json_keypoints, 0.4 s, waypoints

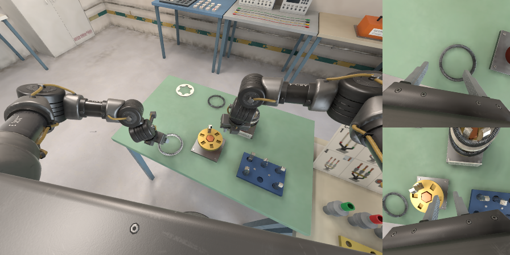R 546 -87 168, 26 2 -97, 5 -100 -1, 33. L 485 249 95, 41 -1 -91, -18 -98 -7, 84. Base. Camera 121 14 757, 56 11 -82, 19 -98 0
{"right": {"points": [514.8, -89.6, 283.8, 544.7, -60.4, 168.2, 547.5, -113.8, 167.8]}, "left": {"points": [435.1, 250.0, 204.0, 475.4, 197.7, 91.2, 494.4, 299.4, 98.5]}, "base": [0.0, 0.0, 0.000]}

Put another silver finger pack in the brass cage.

{"right": {"points": [485.1, -213.3, 233.6, 504.4, -187.3, 114.4, 490.0, -243.8, 114.0]}, "left": {"points": [435.1, 250.1, 204.1, 475.4, 197.8, 91.3, 494.4, 299.5, 98.6]}}
